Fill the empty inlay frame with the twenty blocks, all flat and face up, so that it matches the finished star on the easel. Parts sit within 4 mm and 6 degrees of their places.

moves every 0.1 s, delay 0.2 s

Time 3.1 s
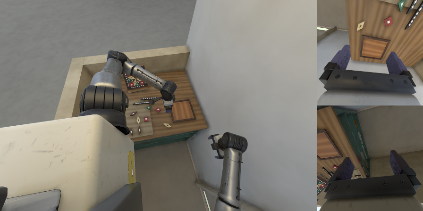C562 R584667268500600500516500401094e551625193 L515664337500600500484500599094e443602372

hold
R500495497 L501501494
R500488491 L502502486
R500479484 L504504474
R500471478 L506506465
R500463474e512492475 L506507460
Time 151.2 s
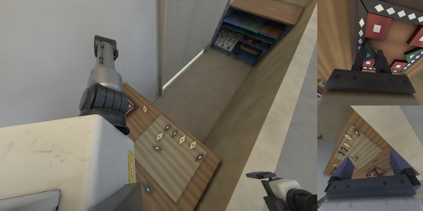C562 R582610227500600500516500401094e570576147 L407703346500600500569500573030e433585375

hold
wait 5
L500502499
L500505498
L500507498498500501500
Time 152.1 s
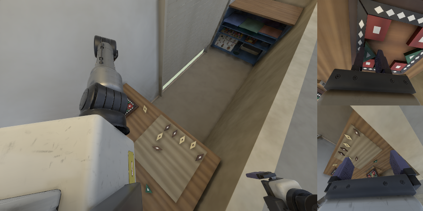C562 R582610227500600500516500401094e570576147 L407704346500600500569500573030e433585375

L501507499496500503500
L500505501494500506500
L499504501492500508500
L499503500492500508500
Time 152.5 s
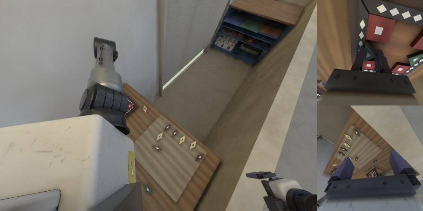C562 R582610227500600500516500401094e570576147 L407706346497600496568505573030e433587375

L499503499493500507500
hold
hold
hold
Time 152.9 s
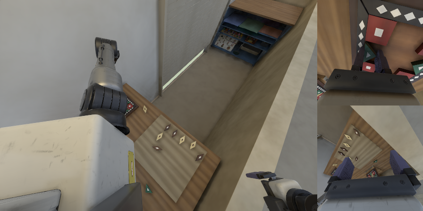C562 R582610227500600500516500401094e570576147 L407708346487598485567520571030e435587375

L500500500500500500514
L501500500500500500508
hold
hold
L499500500
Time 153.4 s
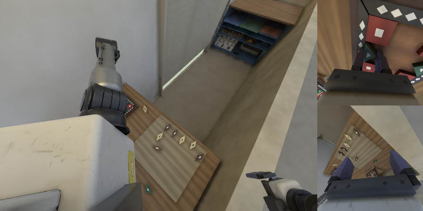C562 R582610227500600500516500401094e570576147 L407708346486598485567520571035e435587375

L498500498
L497500497
L498500497
hold
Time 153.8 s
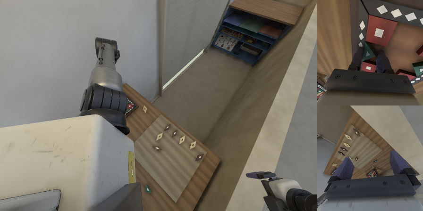C562 R582610227500600500516500401094e570576147 L406708345486598485567520571038e434587375

hold
L501499501
L502498502
L503493503
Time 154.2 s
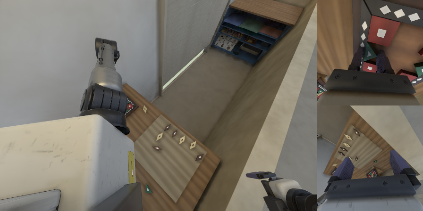C562 R582610227500600500516500401094e570576147 L406707345486598485567520571038e434587375

L503488503
L501491503
L500497501
hold
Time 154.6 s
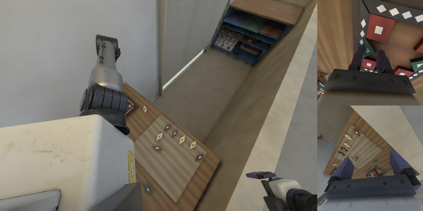C562 R582610227500600500516500401094e570576147 L407704346486598485567520571038e437584376

hold
L507496497499505499506
L515492492499510498500
L524491486499515497500
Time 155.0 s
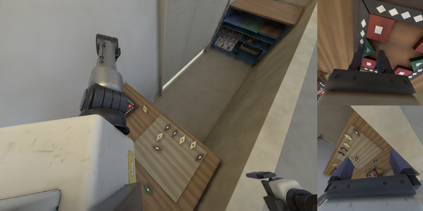C562 R582610227500600500516500401094e570576147 L409703345487598485571520568038e437583377

L531493481498520496500
L538496476498525496500
L542499472498528495500
L543500468497530495500
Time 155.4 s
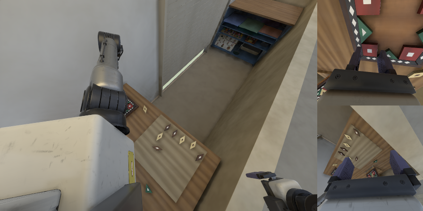C562 R582610227500600500516500401094e570576147 L424700336488598487589516542044e441581378

L541500467497530495500
L541500466498530495500
L540501465498530495500
L538501463498530495500
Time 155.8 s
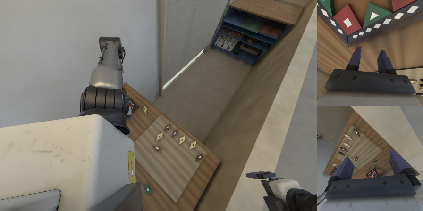C562 R582610227500600500516500401094e570576147 L442700322489599489599510498044e441588377

L536500462499530495500
L535500459499530495500e508539488
L533500458499530496500
L531500457499530496500
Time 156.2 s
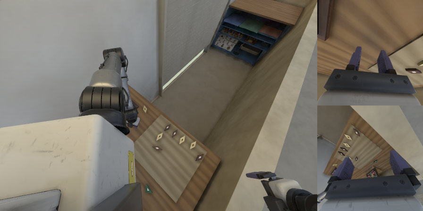C562 R582610227500600500516500401094e570576147 L457700305492599491589503455044e442603373

L528500456499529496500
L526501454499529496500
L524501453499530497500
L522500452499530497500
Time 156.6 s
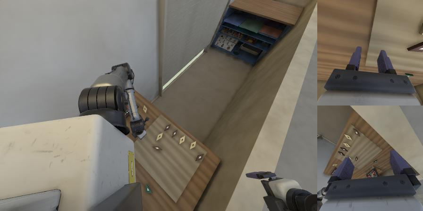C562 R582610227500600500516500401094e570576147 L469700286494600493561498421044e449622363

L520500451499530497500
L517500450500530497500
L515500450500529497500
L513500449500529497500
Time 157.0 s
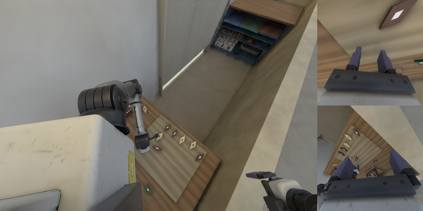C562 R582610227500600500516500401094e570576147 L477700264495600495520496402044e461640348

L511500449500530498500
L509500448500530498500e543521451
L507500448500529498500
L505499448501529498500
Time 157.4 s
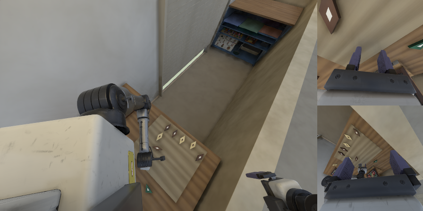C562 R582610227500600500516500401094e570576147 L482701242497600497475496403044e477652328

L502499449501529498500
L501501453501527499500
L500503459500523499500
L500505468500518499500
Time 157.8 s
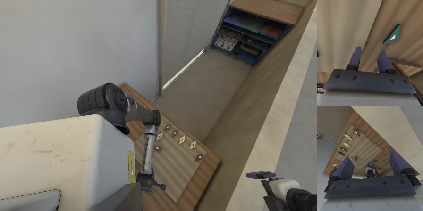C562 R582610227500600500516500401094e570576147 L483701221499600500437499422044e492656304

L499506477500513500500
L499505485500509500500
L499503491500505500500
L499501496500502500500
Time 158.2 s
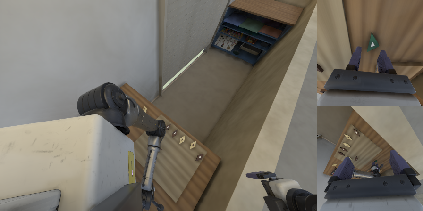C562 R582610227500600500516500401094e570576147 L482703211500600500424500435044e496656292

hold
L500500500
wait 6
L499500500
hold
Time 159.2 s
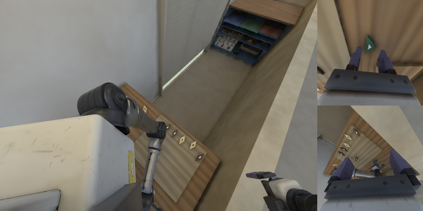C562 R582610227500600500516500401094e570576147 L482703211500600500424500435044e497656291

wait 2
L500511498
L500521496
L499519497
L500511499e494502500
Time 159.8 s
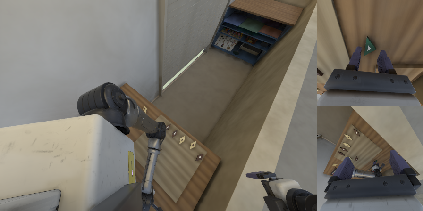C562 R582610227500600500516500401094e570576147 L482709210500600500424500435044e496656290

L501506500
L500504500
L500502500
hold
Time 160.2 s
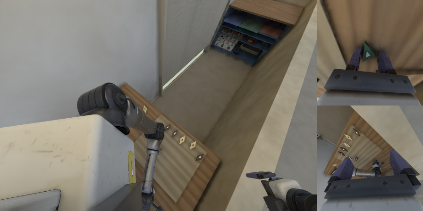C562 R582610227500600500516500401094e570576147 L482711210500600500424500435044e494657290

L500500501500500500460
L500500500500500500460
L500500500500500500460
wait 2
L500500500500500500464
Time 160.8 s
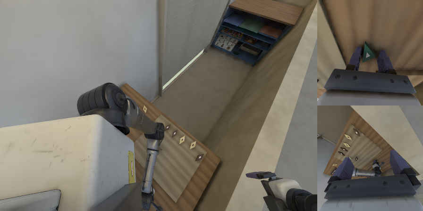C562 R582610227500600500516500401094e570576147 L482712210500600500424500435040e494657290

hold
hold
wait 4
L500492500
L500485501
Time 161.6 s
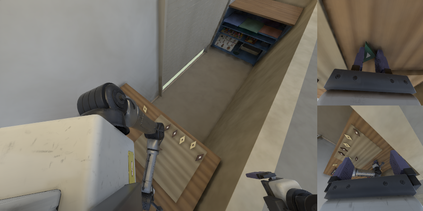C562 R582610227500600500516500401094e570576147 L482712210500600500424500435030e494657290

L501482508500498500500
L502481517500495500500
L501482529500492500500
L501485538500490500500
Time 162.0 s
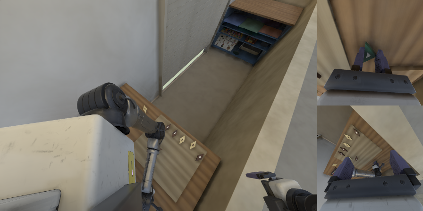C562 R582610227500600500516500401094e570576147 L482704213500600500426500433030e495656294

L500491547501488500500
L499497553501487500500e485492553
L498501555500486500500
L496501555500485500500
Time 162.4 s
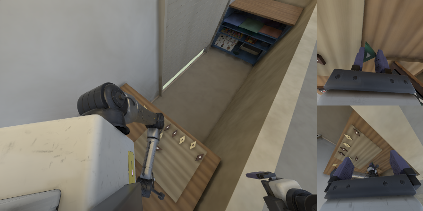C562 R582610227500600500516500401094e570576147 L482700232500600500439500421030e492653314

L494500555500485500500
L492500555500486500500
L490501554501486500500
L489501553501486500500
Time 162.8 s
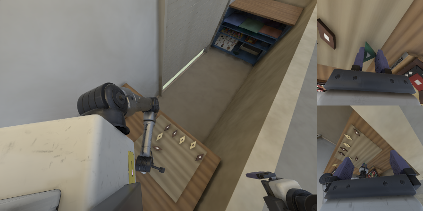C562 R582610227500600500516500401094e570576147 L480700256500600499457499410030e482645338

L487500553500486500500
L485500553500486500500
L483500552500485500500
L481500550500485500500
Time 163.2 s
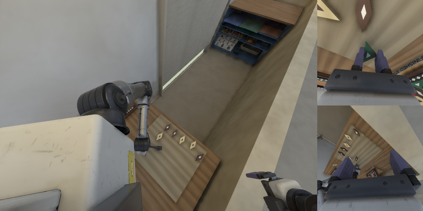C562 R582610227500600500516500401094e570576147 L474700280500600500478500403030e470630358

L479500550500486500500
L477500550500486500500
L475500550500486500500
L473500548500486500500
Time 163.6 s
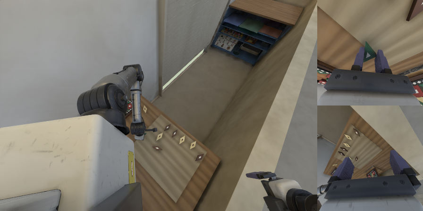C562 R582610227500600500516500401094e570576147 L465700301500600500500500400030e458611371

L471500546500486500500
L470500546501486500500
L468500545501486500500
L466500543500485500500
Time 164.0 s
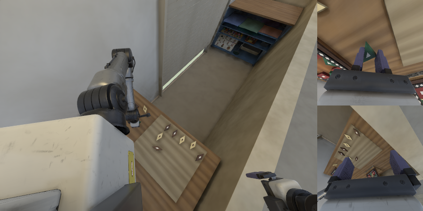C562 R582610227500600500516500401094e570576147 L455700319500600500518500402030e449593377

L464500542500485500500
L464500541500486500500
L463500539500486500500
L461500538500485501500
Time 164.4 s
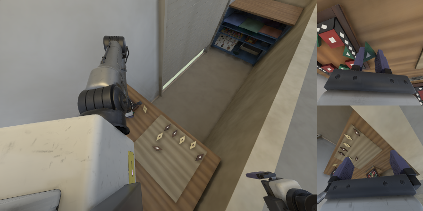C562 R582610227500600500516500401094e570576147 L438700340500600500542500409030e445582379

L459500536500485501500
L459500535500486500500
L462502531500487500500
L466504526500488500500
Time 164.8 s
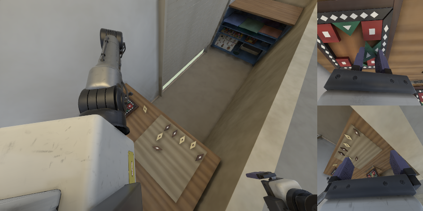C562 R582610227500600500516500401094e570576147 L421700356500600500560500420030e443578379

L473506519500491500500
L480507514501493500500
L487506510501495500500
L492505506500497500500
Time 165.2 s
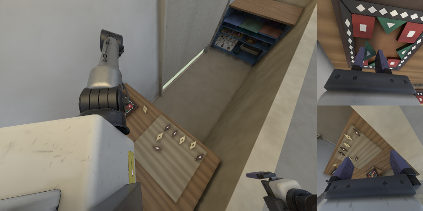C562 R582610227500600500516500401094e570576147 L409702365500600499570500428030e442582378

L496502503
hold
hold
hold
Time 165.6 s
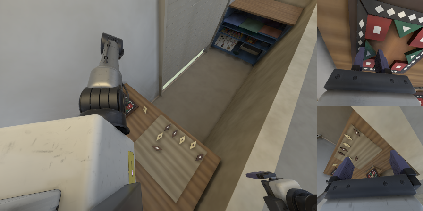C562 R582610227500600500516500401094e570576147 L406703367500600500572500431030e441584377

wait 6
L499501500
L499503499
L500505499501500501500
L500506500502500502500
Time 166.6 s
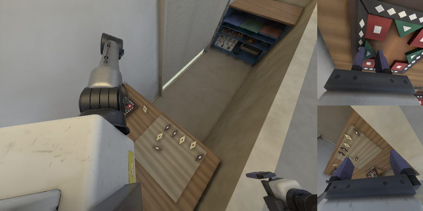C562 R582610227500600500516500401094e570576147 L406704367500600500572500431030e441585377

L500506501503500503500
L499505502
L499504501502500502500
hold
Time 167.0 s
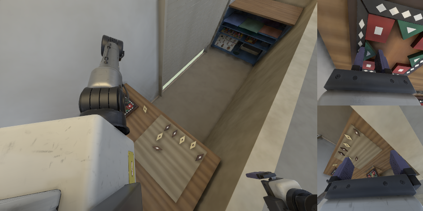C562 R582610227500600500516500401094e570576147 L406706367497600503572504431030e441587377

L500501500
hold
hold
L500500500500500500515
L500500500500500500508
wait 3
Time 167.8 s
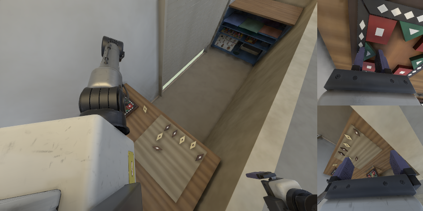C562 R582610227500600500516500401094e570576147 L406707367495600504572506431030e441587377

hold
hold
L499500501
L498500503
L498500502
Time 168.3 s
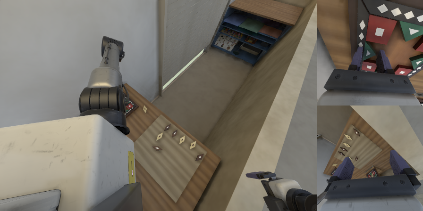C562 R582610227500600500516500401094e570576147 L406707367495600504572506431038e441587377

hold
hold
hold
L501499499
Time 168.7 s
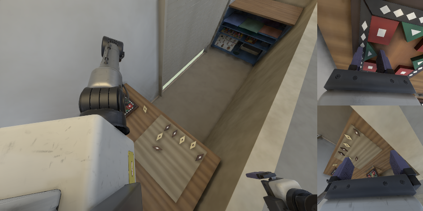C562 R582610227500600500516500401094e570576147 L405707368495600504572506431038e441587377

L502498498
L503493498
L504488497500500500506
L509487497500498500500
L515491497500496499500
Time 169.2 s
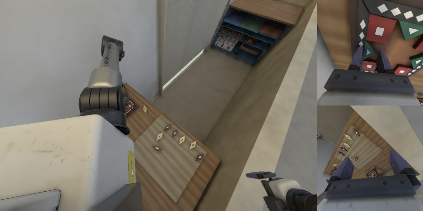C562 R582610227500600500516500401094e570576147 L406704367495600504572506431038e441584378

L524493495500494499500
L532494493499491499500
L540497491499489499500
L545499490499488499500
